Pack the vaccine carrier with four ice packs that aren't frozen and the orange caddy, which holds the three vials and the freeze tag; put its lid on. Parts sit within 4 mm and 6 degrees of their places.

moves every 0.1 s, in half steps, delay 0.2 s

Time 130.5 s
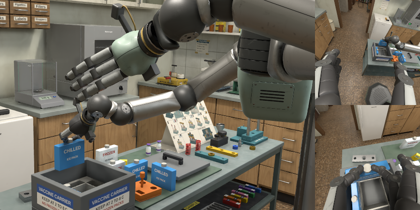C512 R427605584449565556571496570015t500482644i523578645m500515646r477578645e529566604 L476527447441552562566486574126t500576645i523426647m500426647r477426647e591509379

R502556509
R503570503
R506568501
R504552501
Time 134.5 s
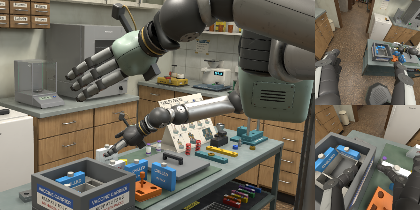C512 R463622605424564512513496599046t500467645i523602629m500531647r477602629e586573636 L476527447441552562566486574126t500576645i523426647m500426647r477426647e590509379

R559506535499468485500e529430550
R557506535502468484500e518430544
R556506532502468482500
R552504531505470481500
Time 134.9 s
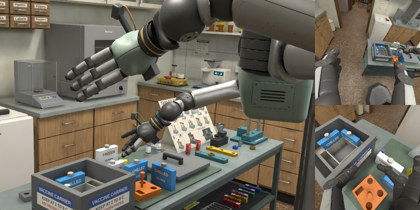C512 R477625612430571493487497599046t500467645i523602629m500531647r477602629e596558648 L476527447441552562566486574126t500576645i523426647m500426647r477426647e590509379

R550504531507470481500
R549502528507470479500
R549504528510472478500
R545504527510474478500
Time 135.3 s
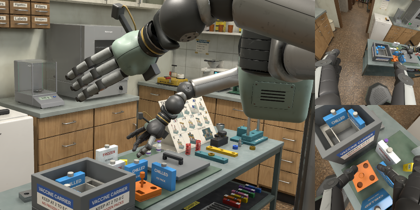C512 R488626619444581481464497593046t500467645i523602629m500531647r477602629e598546654 L476527447441552562566486574126t500576645i523426647m500426647r477426647e590509379

R545502525511474480500
R548502524513472481500
R548504524513472479500
R545504525515474479500
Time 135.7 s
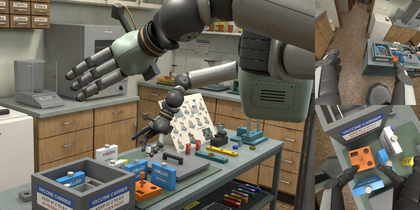C512 R497627624459589478448498585046t500467645i523602629m500531647r477602629e596540657 L476527447441552562566486574126t500576645i523426647m500426647r477426647e590509379

R545504525517474481500
R544510523516474483500
R542518521516476485500
R532528514511482488500
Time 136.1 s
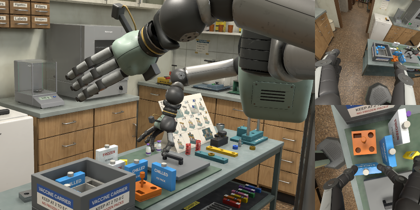C512 R509628631479596482429498570046t500467645i523602629m500531647r477602629e594539657 L476527447441552562566486574126t500576645i523426647m500426647r477426647e590509379

R520534509508490494500
R507522504
hold
R502498499500500500500
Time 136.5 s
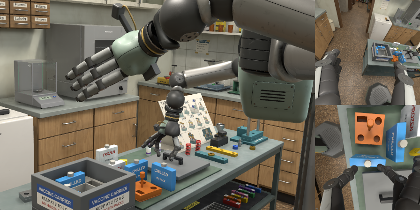C512 R515635634488599488421498561046t500467645i523602629m500531647r477602629e592540657 L476527447441552562566486574126t500576645i523426647m500426647r477426647e590509379

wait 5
R500500498
hold
hold
hold
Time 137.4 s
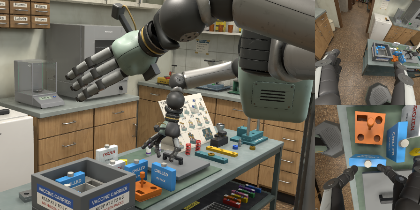C512 R515635634488599488421498561046t500467645i523602629m500531647r477602629e592541657 L476527447441552562566486574126t500576645i523426647m500426647r477426647e590509379

R498512500t500503500m500497500
R498526500500498500500t500507500m500493500
R500530500t500510500m500490500
R500524500t500512500m500488500
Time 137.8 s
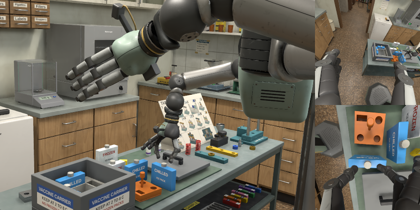C512 R514637634488598488421498561044t500468645i523602629m500530647r477602629e592542656 L476527447441552562566486574126t500576645i523426647m500426647r477426647e590509379

R500516498t500512500m500489500
R502510499t500503500i500500501m500495499r500500501
Rt500510497i500497503m500485495r500497503
R502504500t500516493i500494505m500475488r500494505
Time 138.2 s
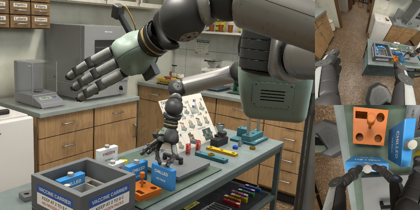C512 R514641634488599487420498561022t500479645i523602629m500519647r477602629e591545655 L476527447441552562566486574126t500576645i523426647m500426647r477426647e590509379

Rt500520491i500494505m500469484r500494505
Ri500494505m500471485r500494505
R502498499i500494505r500494505
R502476499i500493505r500493505
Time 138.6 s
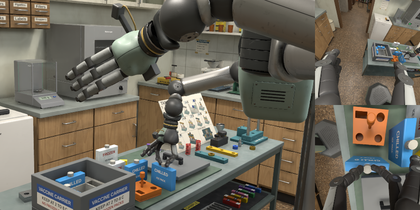C512 R514642634488599487420498561015t500482643i523597634m500515646r477597634e590545655 L476527447441552562566486574126t500576645i523426647m500426647r477426647e590509379

R497448495i500493505r500493505
R481424487i500494504r500494504
R467414474502498500500i500494504r500494504e468480506
R450418459502496500500e443480505
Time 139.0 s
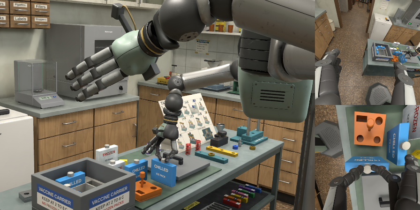C512 R513635633488599488421498561015t500482643i523590639m500515646r477590639e591543656 L476527447441552562566486574126t500576645i523426647m500426647r477426647e590509379

R438428452500496500500e426482500
R429440446500496500500e415486494
R425450445500494500500e408482488
R425456443e405476483
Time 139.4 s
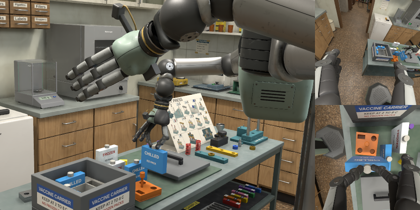C512 R501619624488599488419497559015t500482643i523585642m500515646r477585642e580539657 L476527447441552562566486574126t500576645i523426647m500426647r477426647e590509379

R424460440500496500500e402466478
R424462440500494500500e404460472
R422462442500494502500e409456468
R420464439500496502500e407452459
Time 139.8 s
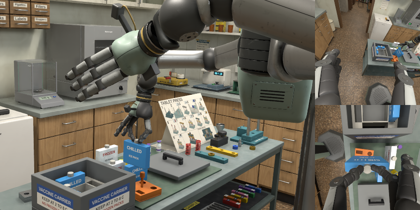C512 R484610612489599488417497555015t500482643i523585643m500515646r477585643e559534653 L476527447441552562566486574126t500576645i523426647m500426647r477426647e590509379

R422470440500496500500e409446451
R424474440500494500500e416442447
R431480446e429454446
R446496458501496502500
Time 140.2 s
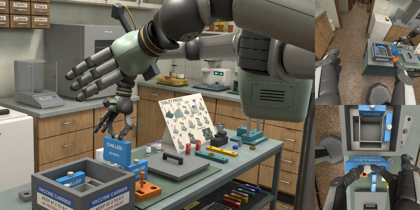C512 R466604599489599488415497552015t500482643i523585643m500515646r477585643e538523644 L476527447441552562566486574126t500576645i523426647m500426647r477426647e591509379

R467510475
R488510491
R500502500
hold
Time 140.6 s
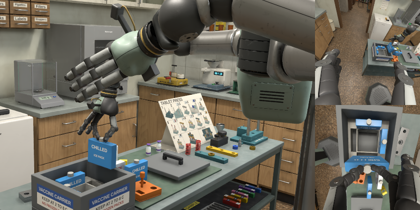C512 R454604591489599489414496550015t500482643i523585643m500515646r477585643e526518634 L476527446441552562566486574126t500576645i523426647m500426647r477426647e591510379

R504496501
hold
hold
hold
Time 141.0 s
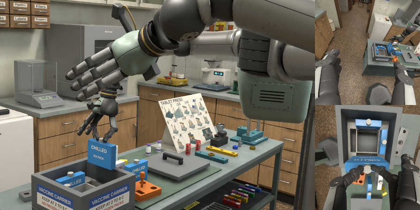C512 R455604591489599489414496550015t500482643i523585643m500515646r477585643e526518634 L476527447441552562566486574126t500576645i523426647m500426647r477426647e591510379

hold
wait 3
R505496503
hold
hold
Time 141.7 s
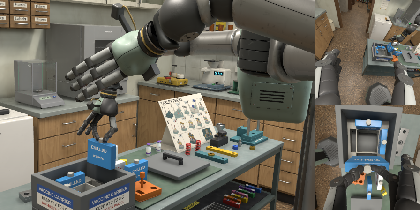C512 R455604591489599489414496550015t500482643i523585643m500515646r477585643e526518634 L476527447441552562566486574126t500576645i523426647m500426647r477426647e591509379

hold
R501516502500502500500
R500538502500506500500
R500558502
